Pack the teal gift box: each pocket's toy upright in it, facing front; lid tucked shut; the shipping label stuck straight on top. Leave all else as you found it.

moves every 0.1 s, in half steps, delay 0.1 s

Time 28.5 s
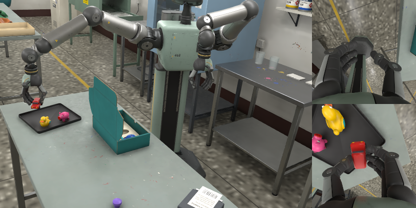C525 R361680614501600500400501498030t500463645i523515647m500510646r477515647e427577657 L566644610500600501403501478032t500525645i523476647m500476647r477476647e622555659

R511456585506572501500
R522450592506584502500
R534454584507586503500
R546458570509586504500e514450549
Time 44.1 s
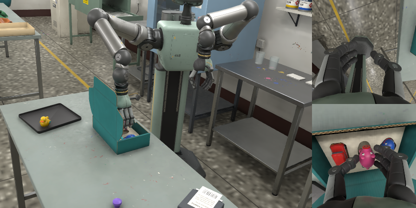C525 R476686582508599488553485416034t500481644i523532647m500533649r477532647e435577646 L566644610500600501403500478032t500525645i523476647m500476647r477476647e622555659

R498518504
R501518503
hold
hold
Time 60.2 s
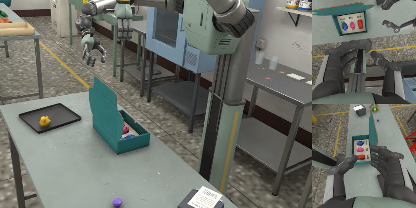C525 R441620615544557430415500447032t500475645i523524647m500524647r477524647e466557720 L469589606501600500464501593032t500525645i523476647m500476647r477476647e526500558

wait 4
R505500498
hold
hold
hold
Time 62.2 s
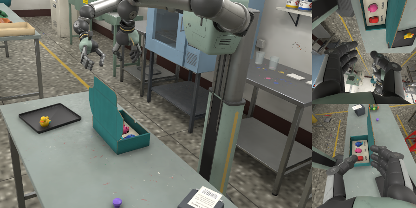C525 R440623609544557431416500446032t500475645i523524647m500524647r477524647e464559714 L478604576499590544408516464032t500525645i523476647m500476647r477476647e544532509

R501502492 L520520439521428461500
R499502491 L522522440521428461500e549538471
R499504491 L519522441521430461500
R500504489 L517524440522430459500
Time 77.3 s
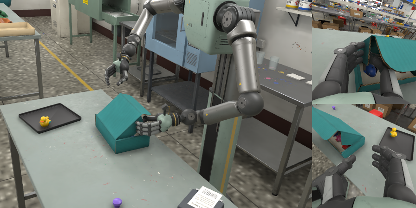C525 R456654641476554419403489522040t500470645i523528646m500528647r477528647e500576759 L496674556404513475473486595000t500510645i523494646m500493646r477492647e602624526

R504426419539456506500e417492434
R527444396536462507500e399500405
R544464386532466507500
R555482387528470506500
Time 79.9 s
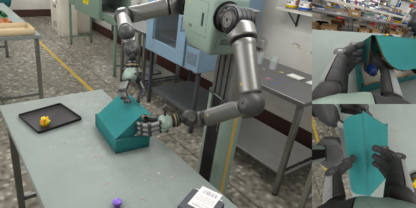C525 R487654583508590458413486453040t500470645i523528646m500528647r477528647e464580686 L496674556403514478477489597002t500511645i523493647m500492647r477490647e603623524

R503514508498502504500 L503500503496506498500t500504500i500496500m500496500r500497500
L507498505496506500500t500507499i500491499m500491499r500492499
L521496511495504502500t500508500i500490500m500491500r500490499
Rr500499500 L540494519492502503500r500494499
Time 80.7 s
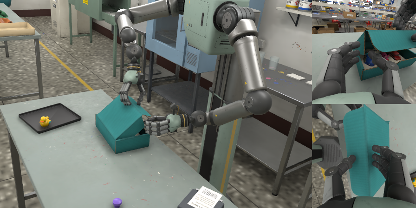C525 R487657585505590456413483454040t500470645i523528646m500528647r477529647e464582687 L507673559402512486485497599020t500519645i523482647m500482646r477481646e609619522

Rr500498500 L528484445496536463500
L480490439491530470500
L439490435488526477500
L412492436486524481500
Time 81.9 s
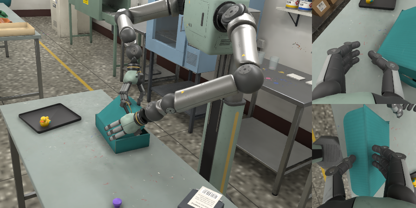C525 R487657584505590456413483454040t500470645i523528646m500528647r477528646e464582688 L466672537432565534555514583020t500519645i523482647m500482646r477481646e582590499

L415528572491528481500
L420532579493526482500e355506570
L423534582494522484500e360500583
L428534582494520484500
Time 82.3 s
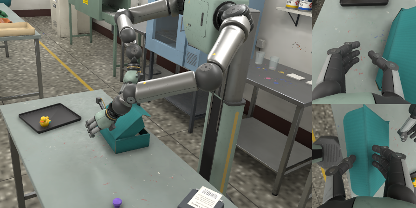C525 R487657584505590456413483454040t500470645i523528646m500528647r477528646e464582687 L446679552451576543573509567020t500519645i523482647m500482646r477481646e550593511

L452522562496514489500
Rt500501499 L483506525
Rr500498500
Rt500500499
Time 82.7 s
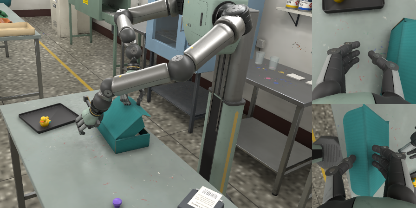C525 R487657585505590456413483454040t500471645i523528646m500528647r477528647e464582687 L436685564462581545581505559020t500519645i523482647m500482646r477481646e532593525

L503498499
Rt500499500 L501498503
hold
L504504502
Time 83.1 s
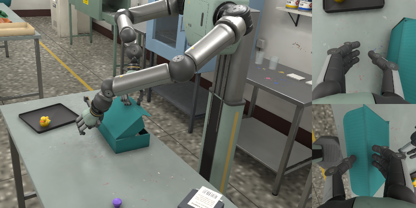C525 R487657585505590456413483454039t500471644i523528646m500528647r477528647e464582688 L436685564462581545580505559020t500519645i523482647m500482646r477481646e532593525

L511520505
L516534509
Rt500499501 L518538510
R500502500 L518534510
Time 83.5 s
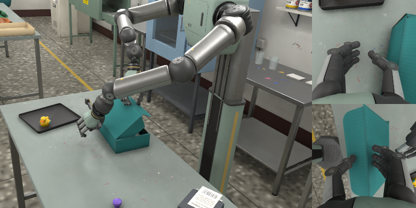C525 R487657585505590456413483454040t500471644i523528646m500528647r477528647e464582688 L437689564462581545580505559020t500519645i523482647m500482646r477481646e533595526

R496508498498500504500 L518522510
R493514497498500506500 L516514509
R488518493t500501500
R484520491r500499500 L506500502500502500500
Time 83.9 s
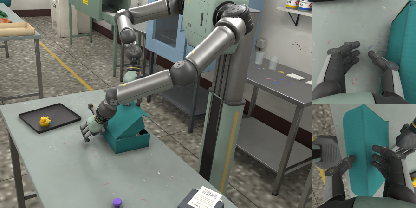C525 R486659584504590456413481454042t500469646i523528646m500528647r477527647e465583688 L441695566462581545580505559020t500519645i523482647m500482646r477481646e535599527

R482520490502500494500 Lt500501500
R483518493503502493500t500504499r500499500
Rt500503499r500499500
R496506498501500498500t500508498i500498499m500497499r500497499
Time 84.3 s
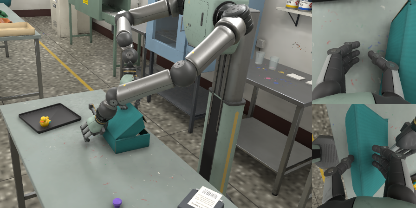C525 R483662582506590457413484454045t500466646i523528646m500528647r477528647e465584686 L441695566462581545581505559019t500519645i523482647m500482646r477481646e534599527

Rt500509498 Lt500502500
Ri500498500
hold
Rr500496500
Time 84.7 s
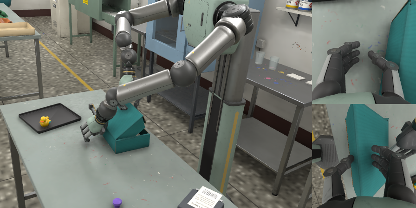C525 R483663582507590457413484453042t500466645i523526646m500525646r477529646e465584685 L441695566462581545581505559019t500519645i523482647m500482646r477481646e534599527

R498504499499502502500 Lt500503500
R494506498498502504500
R494512498496502514500e501504503
R506522502485502541500e507520518 Lt500503501r500501501
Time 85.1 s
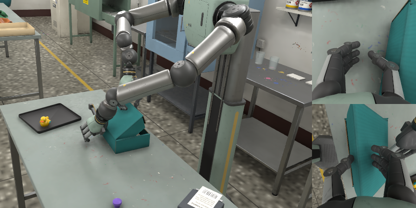C525 R482663582505590457413483454042t500466645i523526646m500525646r477528646e465585685 L441695566462581545581505559019t500519645i523482647m500482646r477481646e534599527

R518530508478502562500e515542530
R521532511482504553500i500499500e517544522
R517532512489504537500t500504500r500498500
R509532508496504520500m500499500r500495499
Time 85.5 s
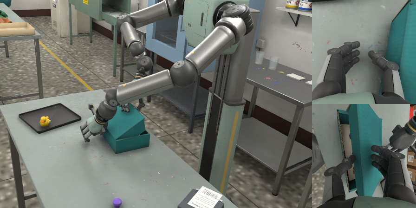C525 R485668583475581446424450459037t500471644i523526646m500525646r477527646e468591689 L441695566462581545581505559020t500520645i523482647m500482646r477482647e534599527

R506534507503504508500t500502500r500496499
R505532509507504499500
R507526509513506490500t500502500r500497500
R512524514522508479500e513520469
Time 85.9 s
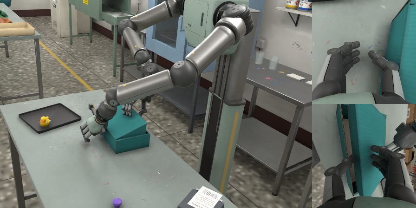C525 R487674584468579448427444461039t500469645i523525646m500525646r477529646e470596688 L441695566462581545581505559021t500520645i523482647m500482646r477482647e534599527

R513520514528508471500t500506499r500493499
R510522513526504465500
R507522509519502467500t500505499 Lt500500499
R505522509511502479500m500501500r500493499 L501498503
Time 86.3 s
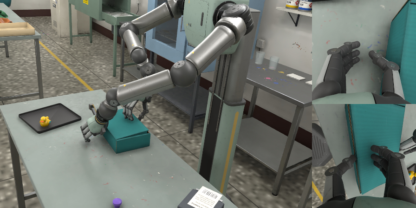C525 R489679586482591463417466456035t500472644i523525646m500525646r477532647e472599682 L441695566462581545581505559022t500521645i523482647m500482646r477482647e534599527

R505520504507500490500t500498501i500503500m500503501r500497500 Lt500499499
R506518507t500497501 Lt500499500
hold
R502516505501502494500r500495502
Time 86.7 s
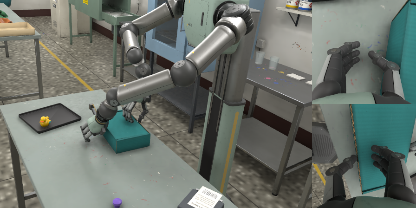C525 R490681587490594468415475454036t500472645i523527646m500526647r477532645e473599679 L441695566462581545581505559020t500520644i523482647m500482646r477482647e534599528

Rm500501500r500494502
R502510505t500503500i500498500m500497500r500498502 L498486499
R502488505t500506500i500494500m500494500r500495501 L488450488
R493466506499500493500t500510500i500491500m500490500r500492501e486478507 L490424472497498503500
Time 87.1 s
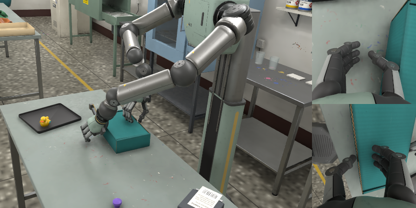C525 R490680587490594468414475455038t500471645i523528646m500527647r477532646e472599680 L441694566462581545581505558020t500519645i523482647m500482646r477482647e534598527

R471448507490498493500t500511500i500489500m500489500r500489500 L523428451490498513500e554468430
R450442515483496493500t500511500i500489500m500493500r500489500 L560442436486496522500e598476409
R434444522480494491500t500505500i500495500m500494500r500488500 L582454431484494528500e622482413
R423444523478494491500t500505500i500495500m500496500r500494500 L587460433482496532500e629484427
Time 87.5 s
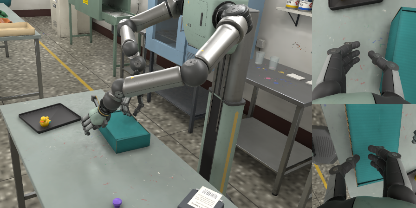C525 R484672589494592462414476455017t500482645i523517646m500516647r477522647e469594688 L445680556454580539579516559020t500519645i523482647m500482646r477482647e546592512

R420446524476494490500r500494500 L589466436482496532500e629480442
R417448525476494490500t500503499i500499500m500498499r500499499 L592472437480494533500
R415448525476494490500t500501500m500499500r500499500 L600476440477492534500
R430454522480494491500i500499500r500498500 L603480446477492534500
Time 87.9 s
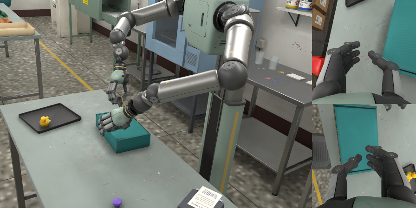C525 R467659593503585447414475455009t500486645i523513646m500513647r477514647e468588706 L464672540435571526569542559020t500519645i523482647m500482646r477482647e576587499

R462472512487498494500i500499500 L606484450478492532500
R492492503 L607490452479490528500
L609496453480488526500
Rr500499500 L611500454479488524500
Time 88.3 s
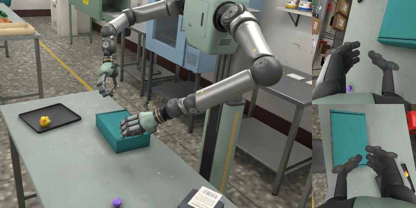C525 R457653596508579439414474455009t500486645i523512646m500512647r477513647e469585712 L486667528419558509553566554020t500519645i523482647m500482646r477482647e601580496

R501500503 L611502454481490520500
L608504455484490517500
L608506455483490514500
L608506451484490513500
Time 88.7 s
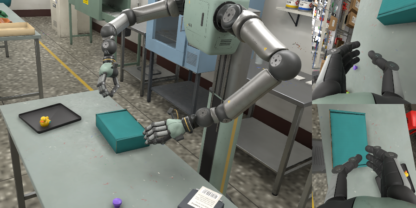C525 R457653595508579439414474455009t500486645i523512646m500512647r477512647e469585712 L510667517411546495538579548020t500519645i523482647m500482646r477482647e613574497

L606504450487490510500
L605504447488490508500
L604504445487490505500
L604502445488490503500
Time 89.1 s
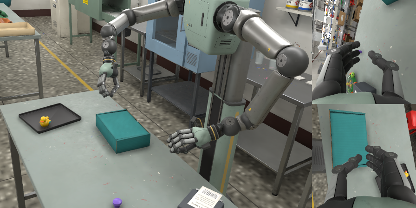C525 R457653595508579439414474455009t500486645i523512646m500512647r477512647e469586712 L533667505409538484529586542020t500519645i523482647m500482646r477482647e618571498

L602500444489490504500
L590500447491492505500
L563500464
L537498479496496500500
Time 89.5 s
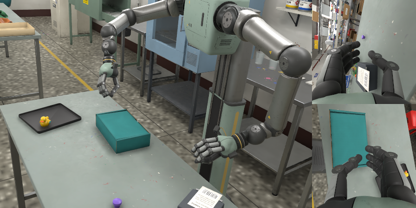C525 R457653595508579439414474455009t500486645i523512646m500512647r477512647e469586712 L555668492409534475524590537020t500519645i523482647m500482646r477482647e621572499

L529498484
L529498484497498501500
L530498485497498501500
L530500485497496501500
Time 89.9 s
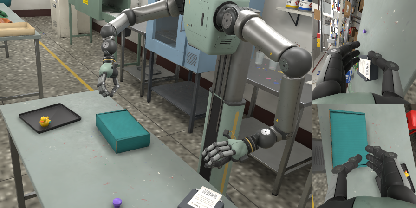C525 R457653595508579439414474455009t500486645i523512646m500512647r477512647e469586712 L563668487410533473523591535020t500519645i523482647m500482646r477482647e622573499

L529500482496496500500e514504508
L529498482e522502509
L534498482497498501500e524500510
L532498481497498501500e523502512
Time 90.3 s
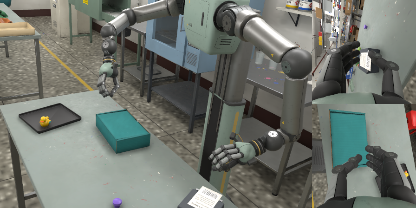C525 R457653595508579439414474455009t500486645i523512646m500512647r477512647e469585712 L569668483410532470522592534020t500519645i523482647m500482646r477482647e625573501

L531496483497498501500e523502512
L532498481496496500500e521504511
L529498484e518504510
L517496490
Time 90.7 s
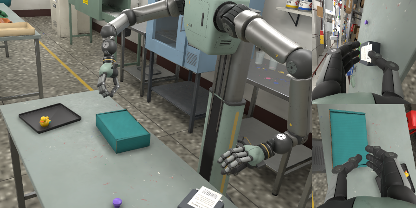C525 R457653595508579439414475455009t500486645i523512646m500512647r477512647e469586712 L576668478410531468521592532020t500519645i523482647m500482646r477482647e630574503

hold
hold
hold
hold
hold
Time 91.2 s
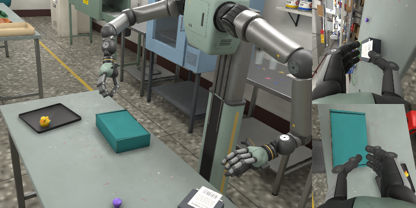C525 R457653595508579439414474455009t500486645i523512646m500512647r477512647e469586712 L578667477411531468520593532020t500519645i523482647m500482646r477482647e631574504

hold
R500500504
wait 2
R501498503 L498502504497500503500
L488526503482500512500e533562540
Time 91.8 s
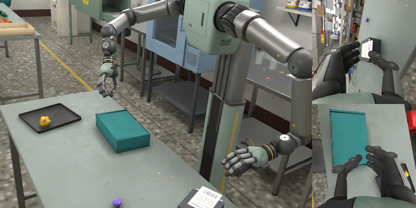C525 R457653596508579439414474455009t500486645i523512646m500512647r477512647e469586712 L578667477411531467520593532020t500519645i523482647m500482646r477482647e631574504

L480550502467500521500e550620580
L478556499464500524500e536650603
L476552494466500523500e501650609
L474542485476500516500e473624588
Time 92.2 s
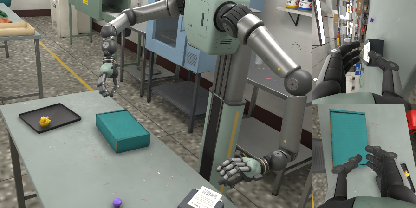C525 R457653596508579439414474455009t500486645i523512646m500512647r477512647e469586712 L573677476407508464505599509020t500519645i523482647m500482646r477482647e639597519

L478530475486500507500e461580555
L481514472e470542524
L485504474500498500500e485514504
L485500474e492504499
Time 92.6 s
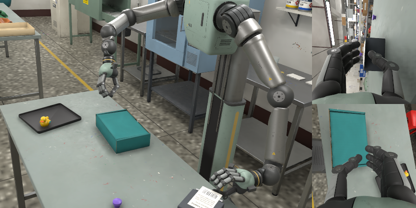C525 R457653596508579439414475455009t500486645i523512646m500512647r477512647e469586712 L568683471407500464500600500020t500519645i523482647m500482646r477482647e632617533

L487498475e493502497
L491496485e495500496
Le499498497
hold
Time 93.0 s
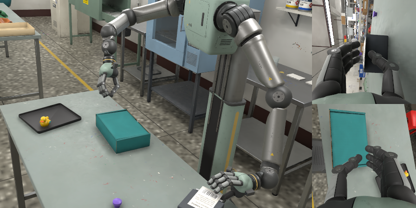C525 R457653596508579439414474455009t500486645i523512646m500512647r477512647e469585712 L565683466407500463500600500020t500519645i523482647m500482646r477482647e630618533

hold
Lt500491500m500506501
Lt500488499m500507500
Lt500488499m500508499
Lt500492498m500510497
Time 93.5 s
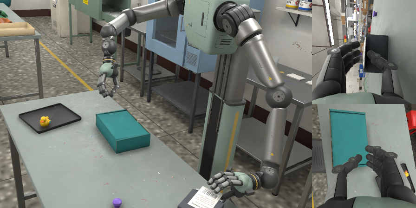C525 R457653596508579439414474455009t500486645i523512646m500512647r477512647e469585712 L565683466407500463500600500012t500515645i523482647m500485647r477482647e630618533

hold
hold
Lt500498499m500506498
Lt500496499m500509497
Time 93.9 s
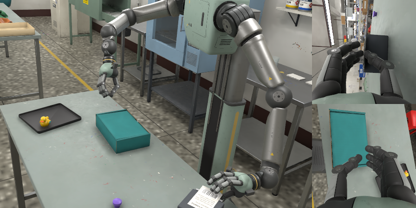C525 R457653596508579439414474455009t500486645i523512646m500512647r477512647e469585712 L565683466407500463500600500000t500508644i523482647m500492645r477482647e630618533

Lt500495499
Lt500493498m500509496
Lt500492498m500510496
Lt500491497m500511494
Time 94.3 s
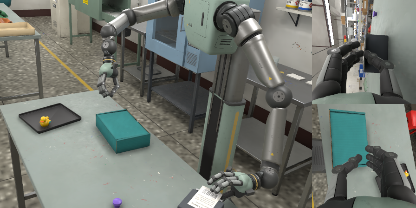C525 R457653596508579439414474455009t500486645i523512646m500512647r477512647e469585712 L565683466407500463500600500000t500508644i523482647m500494645r477482647e631618533

L501496503
L505482509
L510464517
L517446527503502499500t500500498m500503498e559422469
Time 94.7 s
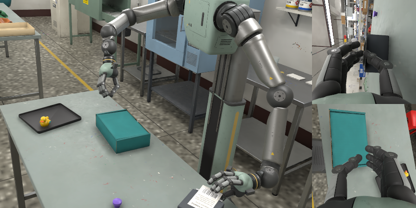C525 R457653596508579439414474455009t500486645i523512646m500512647r477512647e469585712 L565681466407500463500600500000t500506644i523482647m500493645r477482647e632616532

L510436533503502497500t500500497m500506497e556406461
L484448552504506495500t500500496m500509496
L457468571504508495500m500510495
L438484584503510497500t500497497m500510496
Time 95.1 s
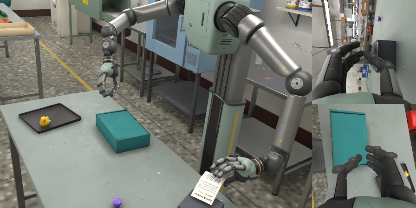C525 R457653596508579439414474455009t500486645i523512646m500512647r477512647e469585712 L566670474407504464503600503000t500508643i523482647m500494645r477482647e643597523

L430490592503514497500t500494498
L427492595503514497500
L428492593506514496500
L429492594506514496500
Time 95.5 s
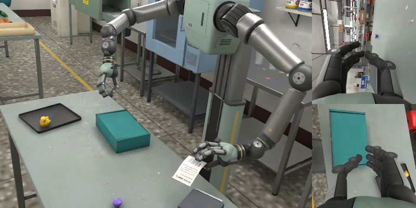C525 R457653596508579439414475455009t500486645i523512646m500512647r477512647e469585712 L551668493404508472506600506000t500509643i523482647m500496644r477482647e641591518

L429492594504514495500
L428492593504514495500
L427494595504514495500
L428494593504512495500e479524498
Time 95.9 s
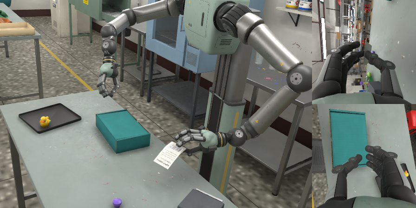C525 R457653596508579439414474455009t500486645i523512646m500512647r477512647e469585712 L535667514402512482511599509000t500509643i523482647m500495645r477482647e638592516

L428492593504512495500
L430492592504514495500
L429494594504514495500
L428494593505514493500
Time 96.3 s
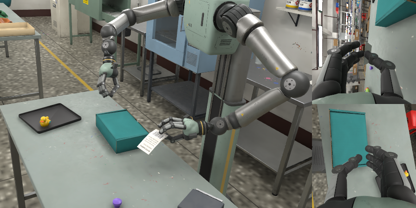C525 R457653596508579439414474455009t500486645i523512646m500512647r477512647e469586712 L519666534402516491515598511000t500509643i523482647m500495645r477482647e634599517

L428494593505514493500
L429492589504512495500
L428494593504512495500
L430494592505512493500
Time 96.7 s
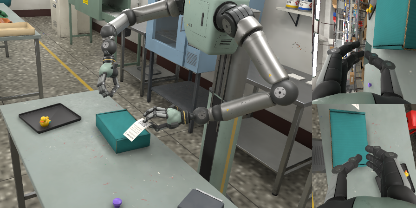C525 R457653596508579439414474455009t500486645i523512646m500512647r477512647e469586712 L502665555402520501520597513000t500509643i523482647m500495645r477482647e629610523

L429494594505514493500e444554528
L428494591505512493500e437552530
L434494583504512495500
L460496553502508496500
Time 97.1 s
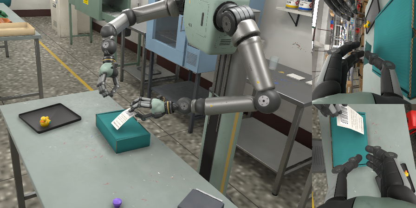C525 R457653596508579439414474455009t500486645i523512646m500512647r477512647e469585712 L486664575404524511525596514000t500509643i523482647m500495645r477482647e617623530

hold
L504498500
hold
hold
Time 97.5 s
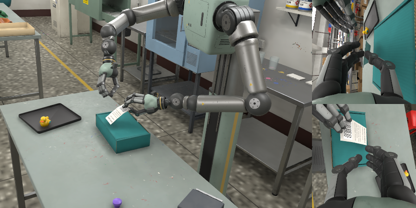C525 R457653596508579439414474455009t500486645i523512646m500512647r477512647e469585712 L481664582404526514528595514000t500509643i523482647m500495645r477482647e613626533

hold
hold
L501500498
hold
